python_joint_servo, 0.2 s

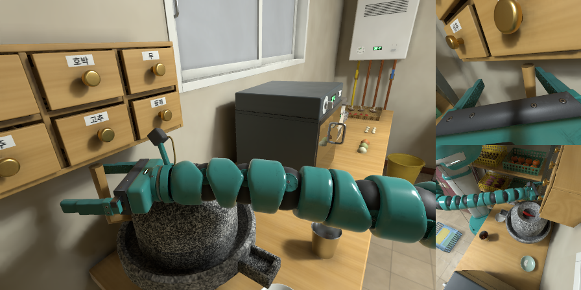R joints -8 31 -31 2 51 -4 131, 533 574 313, 20 98 -1, 98 -20 0, 110. Torso joints 553. Camera 151 381 525, 92 -10 -39, -14 -99 -6
arm.servo_j([-0.134, 0.533, -0.533, 0.032, 0.890, -0.075, 2.283])
arm.gripper.move(0.110)
torso.move(0.553)

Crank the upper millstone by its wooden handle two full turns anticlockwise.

arm.servo_j([-0.151, 0.527, -0.522, 0.038, 0.888, -0.085, 2.275])
